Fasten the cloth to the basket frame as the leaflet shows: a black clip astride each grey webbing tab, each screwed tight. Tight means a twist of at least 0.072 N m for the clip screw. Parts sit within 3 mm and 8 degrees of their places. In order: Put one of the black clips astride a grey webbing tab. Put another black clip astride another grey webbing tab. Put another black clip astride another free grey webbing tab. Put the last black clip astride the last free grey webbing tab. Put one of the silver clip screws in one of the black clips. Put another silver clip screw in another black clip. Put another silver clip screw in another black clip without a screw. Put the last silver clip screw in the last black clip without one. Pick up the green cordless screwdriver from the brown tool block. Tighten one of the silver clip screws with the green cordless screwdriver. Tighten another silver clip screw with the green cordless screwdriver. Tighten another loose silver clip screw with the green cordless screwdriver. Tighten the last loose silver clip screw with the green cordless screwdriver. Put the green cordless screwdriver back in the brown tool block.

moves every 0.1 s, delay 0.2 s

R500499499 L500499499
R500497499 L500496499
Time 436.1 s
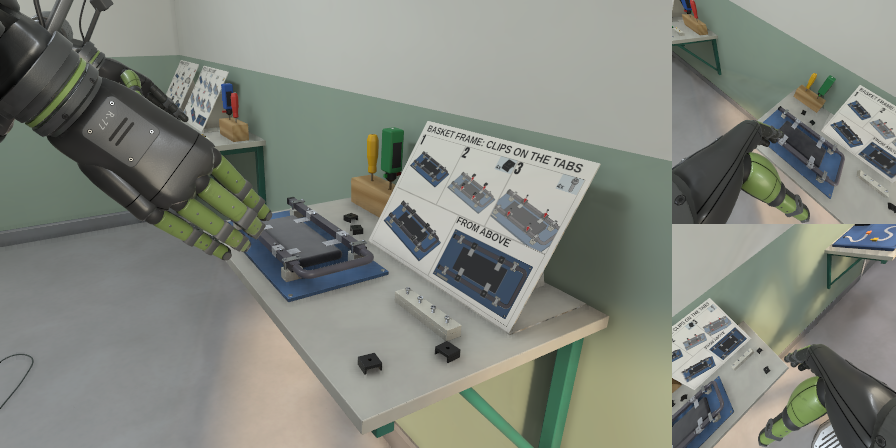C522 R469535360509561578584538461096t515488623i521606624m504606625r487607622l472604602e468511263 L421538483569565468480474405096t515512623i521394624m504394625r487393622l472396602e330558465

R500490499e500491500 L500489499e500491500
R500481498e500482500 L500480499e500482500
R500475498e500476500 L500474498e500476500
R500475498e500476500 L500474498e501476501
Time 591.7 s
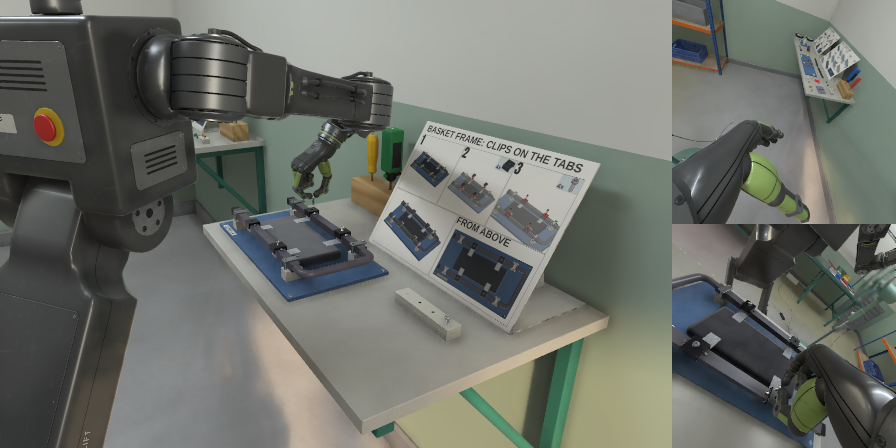C522 R485597529500600499413499452000t518535607i519554608m506544565r490542557l479541552e511534473 L323524546567565536564474427096t515512623i521394624m504394625r487393622l472396602e284543462

hold
R501499499501500500500
hold
R501501500
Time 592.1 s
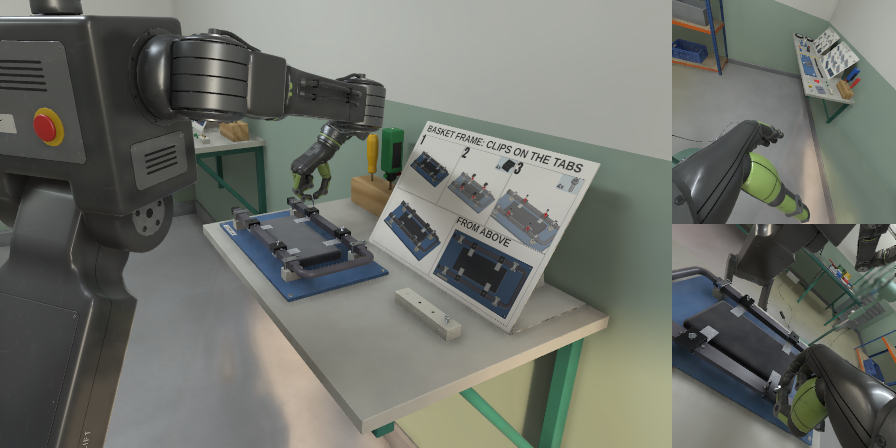C522 R485598530500600499413500452000t518535607i519554608m506544565r490542557l479541552e510534474 L324524545567565536564474427096t515512623i521394624m504394625r487393622l472396602e284543462

R501502500
R500502500
R499502499
R499502499
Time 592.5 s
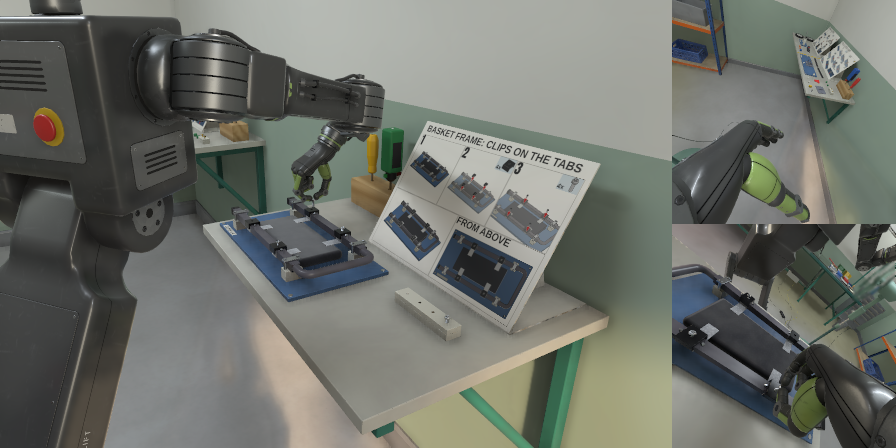C522 R485599530500600500413500452000t518535607i519554608m506544565r490542557l479541552e510534474 L324524545567565536564474427096t515512623i521394624m504394625r487393622l472396602e284543462

R499501499
R499501499
R499501499
hold
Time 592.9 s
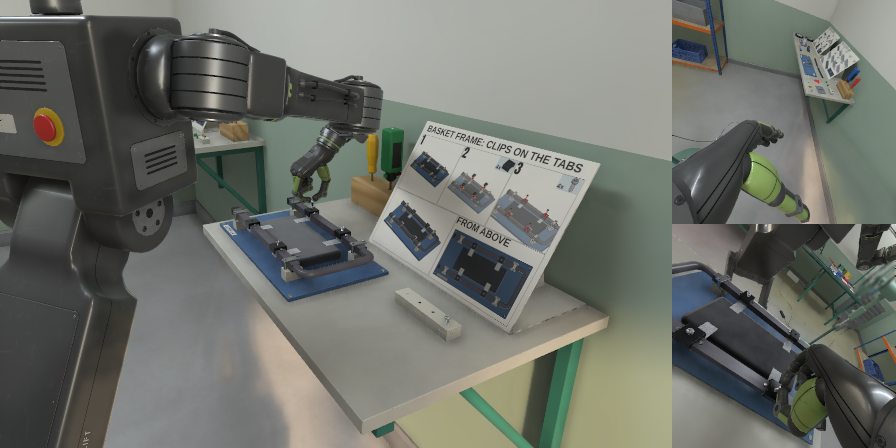C522 R484600530500600500413500452000t518535607i519554608m506544565r490542557l479541552e509535475 L324524545567565536564474427096t515512623i521394624m504394625r487393622l472396602e284543462

R500501499
R501503498
R501504498
R501504499
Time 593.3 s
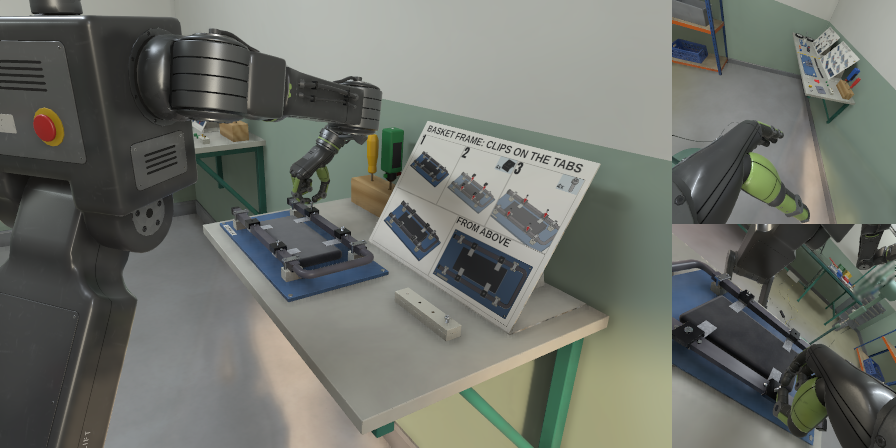C522 R484601530500600500413500452000t518535607i519554608m506544565r490542557l479541552e508536475 L324524545567565536564474427096t515512623i521394624m504394625r487393622l472396602e284543462

R501504499
hold
hold
Rt500503498i501497498
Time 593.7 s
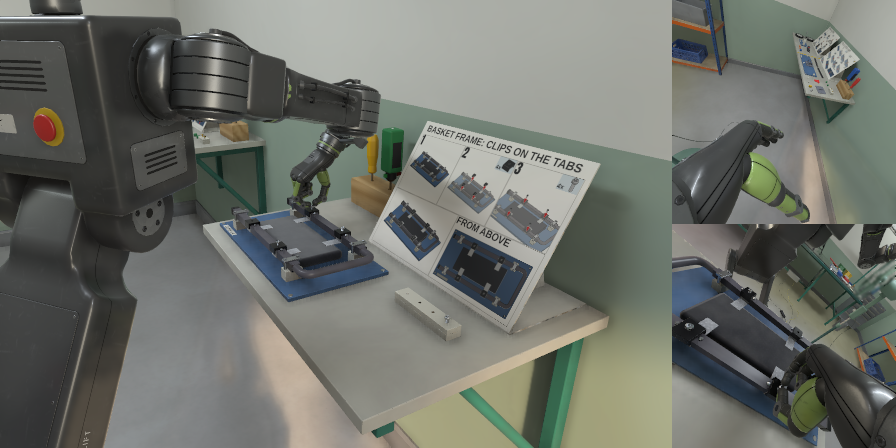C522 R484603530500600500413500452000t518536606i519554608m506544565r490542557l479541552e508537475 L324524545567565536564474427096t515512623i521394624m504394625r487393622l472396602e284543462

hold
Rr500500501
Rm500500501
hold
hold
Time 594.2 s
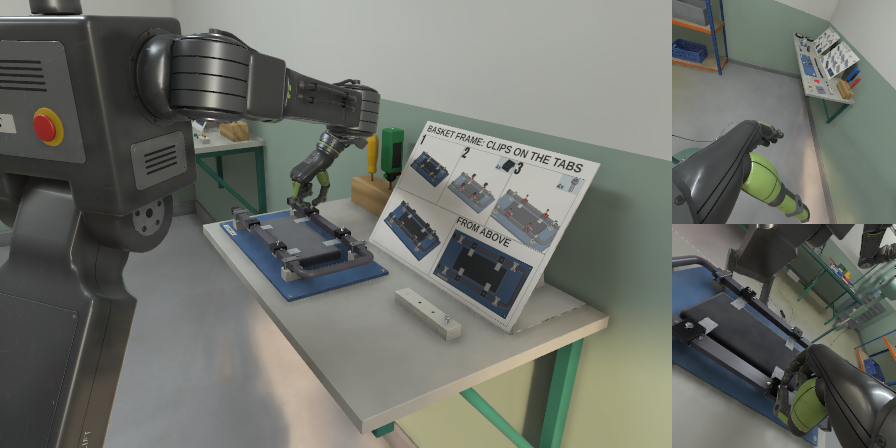C522 R484603530500600500413500452000t518536606i519555608m506544565r490542558l479541552e508537475 L323524545567565536564474427096t515512623i521394624m504394625r487393622l472396602e284543462

Rt500501499i500497499
Rt500501500i500499500
Rt500498500i500502500
Rt500496500i500504499
Rt500492502i499509500m500500501r500500501l500500501
Rt500495501i499507500m500499504r500499504l500499504
Rt500498500m500500506r500499505l500499503
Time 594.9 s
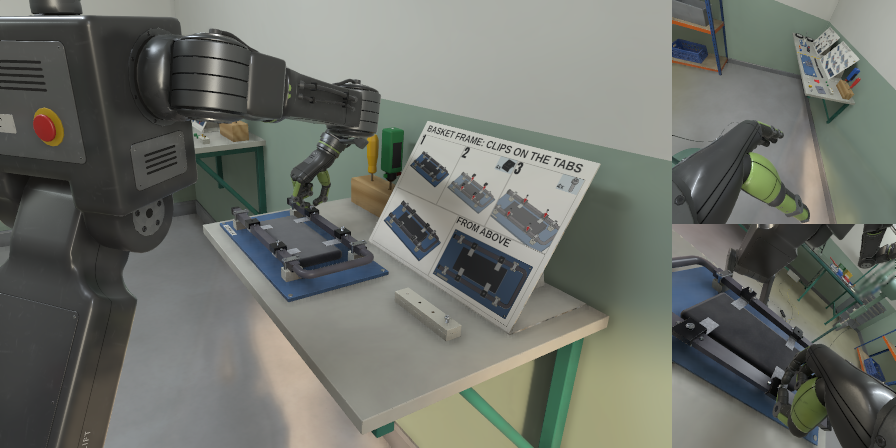C522 R485603530500600500412500452002t518534606i519558608m506544566r490542558l479541553e508537475 L324524545567565536564474427096t515512623i521394624m504394625r487393622l472396602e284543462

Rm500500506r500499505l500500503
Rm500500504r500499503l500500502
Rr500500502
Rm500500501r500500502l500500502
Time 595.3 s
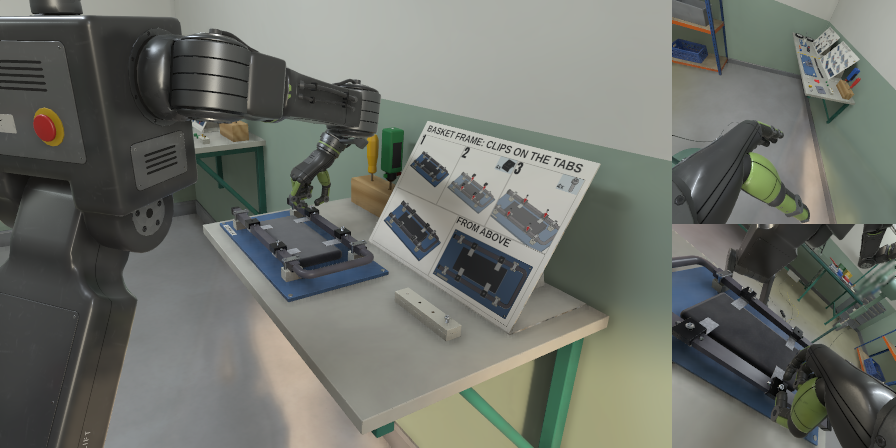C522 R484603530500600500412500452008t518530606i518564608m506544572r490540564l478540556e508537475 L324524545567565536564474427096t515512623i521394624m504394625r487393622l472396602e284543462

Rm500500501
hold
Rl501499501
hold
R501498497
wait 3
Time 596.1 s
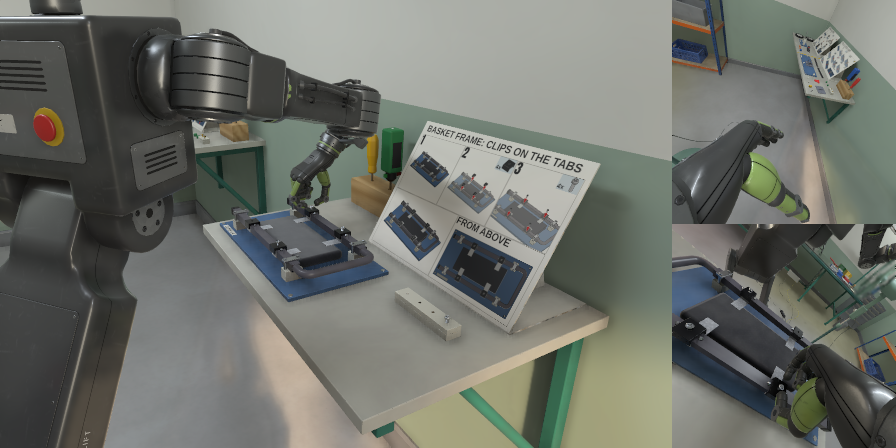C522 R484603530500600500413500451008t518531606i518564608m506544574r490540566l479539559e508536474 L324524545567565536564474427096t515512623i521394624m504394625r487393622l472396602e284543462

R501489497501500500500
R503479493502500499500
R511478480504501499500
R518485466506500498500
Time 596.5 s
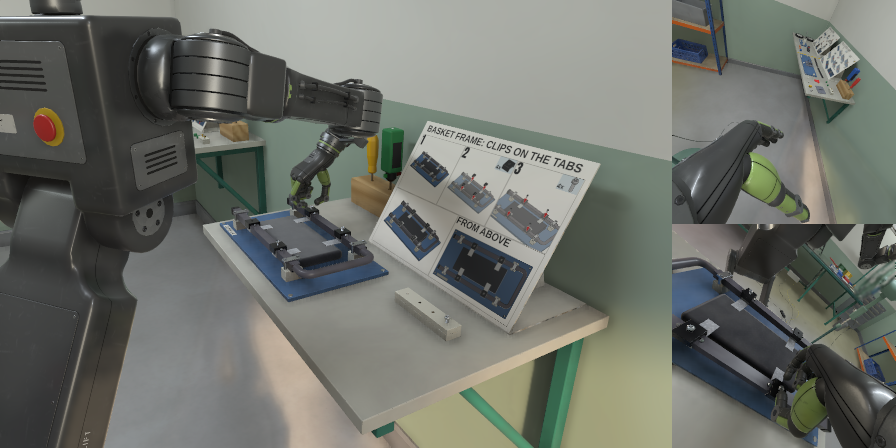C522 R484601530500600500413500451008t518531606i518564608m506544574r490540566l479539559e509536474 L324524546567565536564474427096t515512623i521394624m504394625r487393622l472396602e284543462

R522491456508500497500
R523495452509500497500e539491444
R524499451509500496500e532492444
R524501452508500495500e526491443
